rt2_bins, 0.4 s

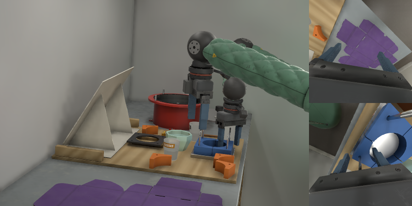R 575 -196 48, 1 0 -100, 93 38 1, 69. L 824 197 234, 0 0 -100, 0 100 0, 110. Base. Camera 1236 1571 576, -20 -96 -21, -98 19 7

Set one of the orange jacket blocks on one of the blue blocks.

0 129 135 177 128 128 131 74 128 128 128 128 128 128 0 128 128 128
